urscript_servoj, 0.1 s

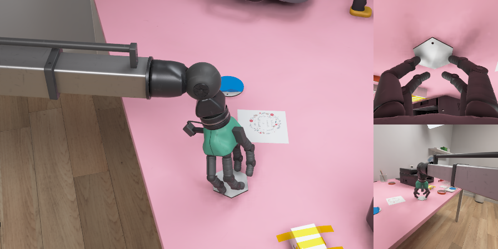R joints -25 158 158 -9 -70 -64, 862 340 23, 37 1 -93, -1 100 0, 55, tips 18 -38 147, 18 33 147, -18 19 144, -18 -19 144. Torso joints 682. Camera 1175 -428 976, -36 62 -70, 86 50 1
servoj([-0.4389, 0.158, 0.158, -0.1629, -1.2237, -1.1169])
rq_move(143)
set_thumb([0.018, -0.038, 0.147])
set_index([0.018, 0.033, 0.147])
set_middle([-0.018, 0.019, 0.144])
set_ring([-0.018, -0.019, 0.144])
set_torso([0.682])

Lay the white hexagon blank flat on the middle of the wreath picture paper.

rq_move(173)
set_thumb([0.018, -0.028, 0.145])
set_index([0.018, 0.019, 0.144])
set_middle([-0.018, 0.018, 0.143])
set_ring([-0.018, -0.018, 0.143])
set_torso([0.689])
